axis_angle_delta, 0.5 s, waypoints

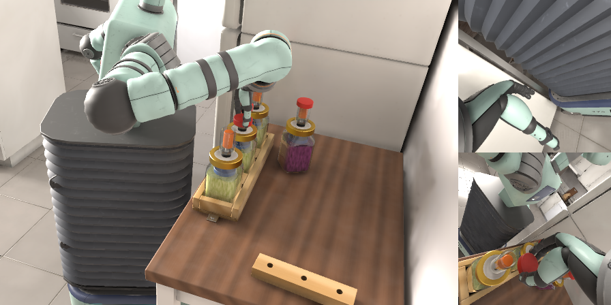R 294 -354 1049, 2 0 -100, -15 99 0, 35, tips 13 14 104, 18 63 105, 3 62 106. L 52 285 513, 0 0 -100, -65 76 0, 81, tips 13 10 103, 18 -89 104, 3 -89 105. Base. Camera 183 -1212 1521, 9 83 -55, 100 -5 8

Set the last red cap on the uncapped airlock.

right position: -3.3 -1.4 -0.4; rotation: 0.01 0.17 0.98 5.8; gripper: 2.0; thumb: -0.1 0.9 -0.1; index: -0.1 -0.6 -0.1; middle: 0.0 -0.4 -0.1
left position: 0.1 0.0 0.0; rotation: 1.00 -0.05 0.04 0.1
base: 0.0 0.0 0.0
